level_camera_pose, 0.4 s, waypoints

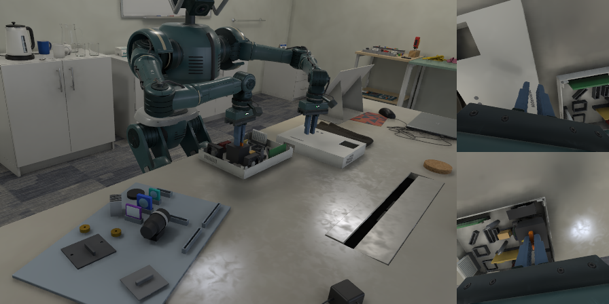R 71 469 1188, 1 100 0, -67 0 -75, 8. L 355 474 1367, 1 100 0, -91 1 -40, 16. Base. Camera 578, 3 40 92, 100 -7 0
R518617547501600500433500425008 L589618592501600500409501460016 B500500500

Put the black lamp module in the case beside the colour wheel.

R518620547501600499433500425007
